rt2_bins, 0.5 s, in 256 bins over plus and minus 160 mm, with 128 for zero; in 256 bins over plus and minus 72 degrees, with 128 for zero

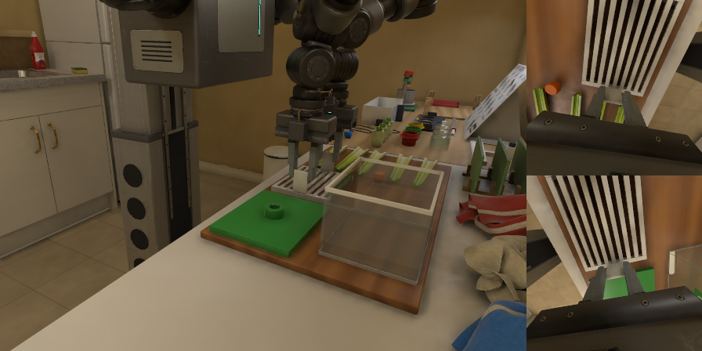R 305 -66 69, 0 1 -100, 99 -11 0, 31. L 321 80 69, 0 0 -100, -99 10 0, 31. Base. Camera 501 -726 318, -37 86 -35, 91 40 3

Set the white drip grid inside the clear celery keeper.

0 133 122 183 128 128 128 194 133 122 183 128 128 128 195 128 128 128
